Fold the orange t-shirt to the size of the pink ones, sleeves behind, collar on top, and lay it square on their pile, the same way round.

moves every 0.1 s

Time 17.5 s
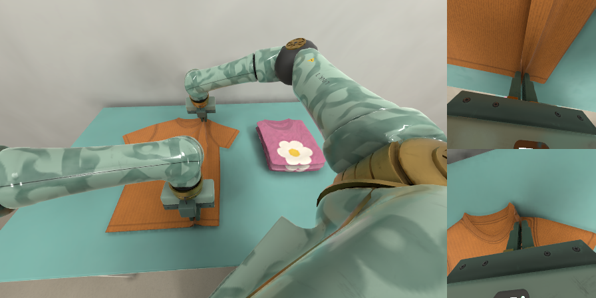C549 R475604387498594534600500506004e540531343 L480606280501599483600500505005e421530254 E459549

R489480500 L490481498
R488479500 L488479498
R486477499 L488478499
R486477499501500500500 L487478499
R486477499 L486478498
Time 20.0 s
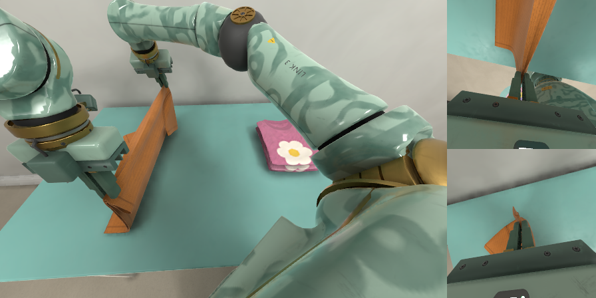C549 R442565386498591542600500506004e508519330 L448566278501598483600500505005e402506231 E459549

hold
L501500499
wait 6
R494502499502500500500 L494502499
R486505499504500500500 L486506498
R482508498505500500500 L482508498
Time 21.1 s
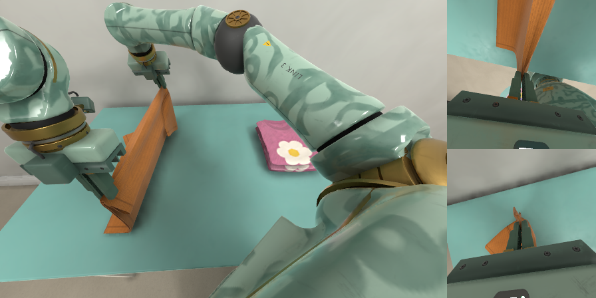C549 R440566386497590544600500506004e505520328 L446567278501598483600500505005e401507230 E459549

R484508499505500500500 L484508498
R489508499505500501500 L489508499
R495508500 L495509499
R501508500501500501500 L502509499500500501500
R508508500498500502500 L508508500500500502500
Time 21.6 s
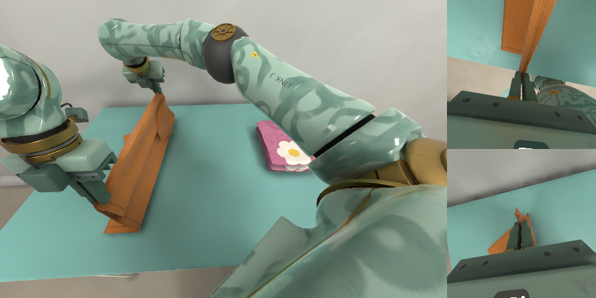C549 R434571385497587550600500505004e501523326 L440572278501599483600500505005e398511228 E459549

R514507500497500504500 L514507500500500504500
R519506500496500505500 L518506500500500505500
R522507501495500504500 L521507500500500505500
R523508501495499504500 L523508501500500504500
R524511500495499505500e534496514 L525511501500500504500
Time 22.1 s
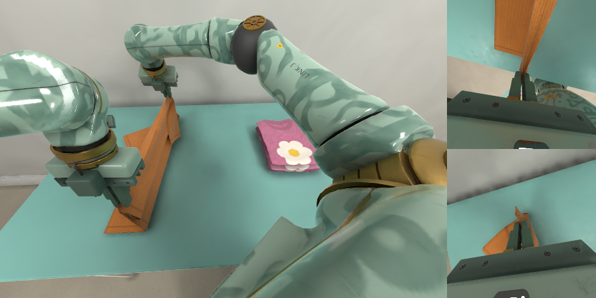C549 R442575386492589544600507505004e516522335 L448576278494598482600507505005e405509236 E459549

R526513501496500505500e534499513 L526513501500500505500
R527515501497500505500e534502512 L525515500500500505500
R525515500497500505500e532504510 L524516501500500504500
R521514500497500504500e527508508 L521515500500500503500
R517513500498500502500e520507505 L517513500500500503500
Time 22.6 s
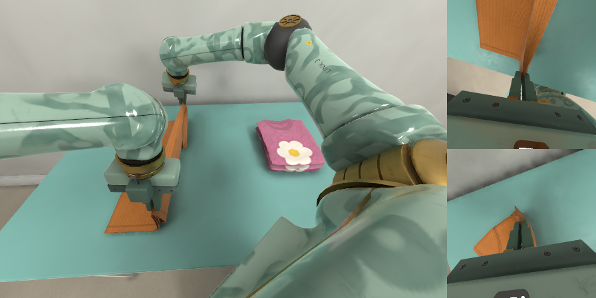C549 R456583387483591538598517505004e533523340 L462585279485597482599516505005e416511245 E459549

R510508500499499501500 L510508500
hold
hold
hold
hold
hold
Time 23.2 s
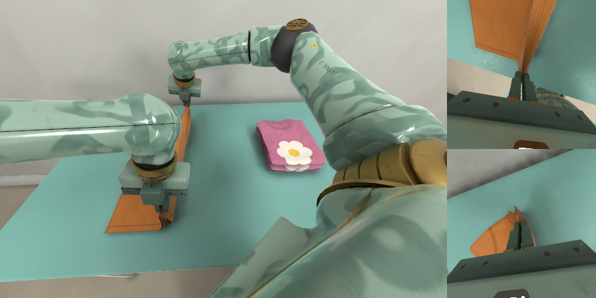C549 R459585387482591537598517506004e536524341 L465587279484597482598517505005e418512247 E459549

hold
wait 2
R506506500500501502500 L505506500500500502500
R511512500499501504500 L511512500500500504500
R514516500499500505500 L514515500500500505500
R514515500498499505500 L514515500500500505500
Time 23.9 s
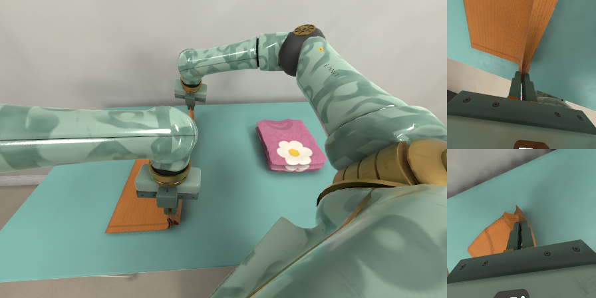C549 R463591387477591536597522505004e541526342 L469592279479596482597523505005e423513251 E459549

R514514500499499505500 L514515500500500505500e519509512
R514512500499500505500 L514513500500500505500
R516511500499500504500 L515511500500500504500
R517509500498500503500 L516509500
R517508500 L517508500500500501500
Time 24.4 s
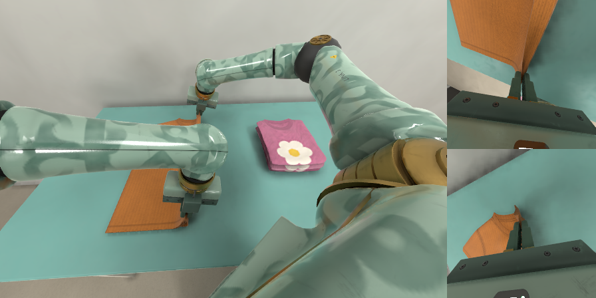C549 R471597387471590533595529505004e552530343 L477598279472594481596529505005e433517256 E459549

R517507501 L517508501e513512507
R516507500 L517508500e509518507
R514507500 L515507500e506520506
R508505500 L509504500e502513503
R503501500
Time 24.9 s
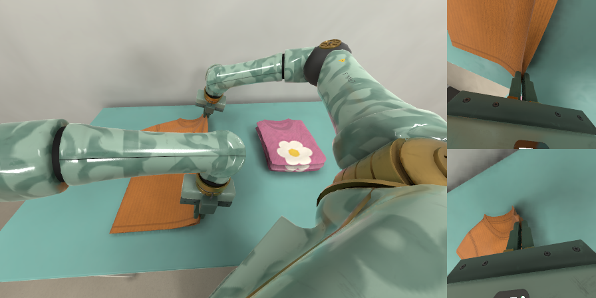C549 R477601388471590533595529505004e558532342 L483602280472594481596529505005e438524260 E459549

L500500499
hold
hold
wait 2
R505503500500500503500 L505503500500500498500
R510507500500500505500 L510507500500500497500
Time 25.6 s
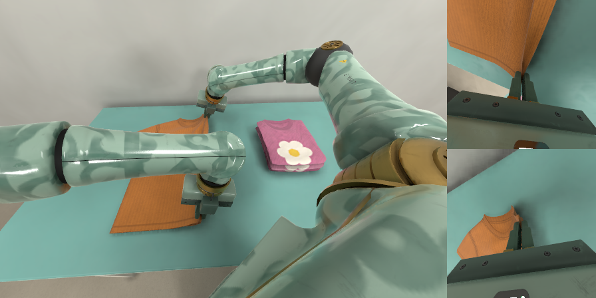C549 R478601388470589533595531505004e560533342 L484602280473595481596528505005e438525260 E459549

R513510500500500502500 L513509500500500496500
R512509500500500498500 L512510500501500495500
R511509500500500497500 L510510500501500496500
R510509500500500497500 L509509499500500497500
R509507500500500498500 L509507499500500498500
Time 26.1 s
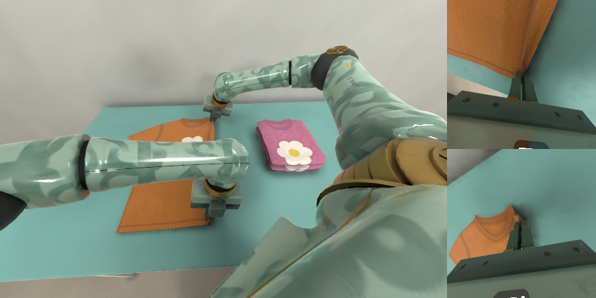C549 R484606388470590533595530505004e564535342 L490608280480596482598521505005e439531261 E459549

R507505500500500498500 L507506500500500498500
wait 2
L500500499
hold
R501500500
hold
